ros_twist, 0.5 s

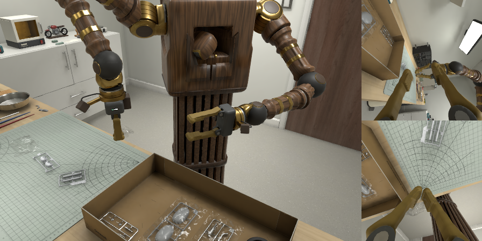R 392 -344 130, 1 1 -100, -99 -13 -1, 2. L 457 -136 173, 24 -97 0, 9 2 100, 45. Camera 1052 -271 538, -86 15 -49, 17 99 0

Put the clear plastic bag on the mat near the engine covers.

right_twist: {linear: {x: -0.161, y: -0.164, z: -0.026}, angular: {x: 0.00, y: -0.01, z: 0.06}}
right_gripper: {position: 0.005}
left_twist: {linear: {x: -0.002, y: 0.004, z: 0.003}, angular: {x: 0.00, y: 0.00, z: 0.00}}
left_gripper: {position: 0.045}
